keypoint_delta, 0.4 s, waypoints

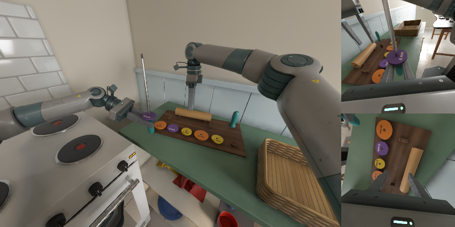R 114 285 560, 2 100 -8, 28 7 96, 74. L -85 304 421, 90 42 -15, -16 0 -99, 25. Base. Head 2 31. Camera 411, 0 52 85, 100 0 0

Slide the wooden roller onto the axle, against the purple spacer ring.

R518534542546500500561486496 L500500500504499525496499475 B500500500
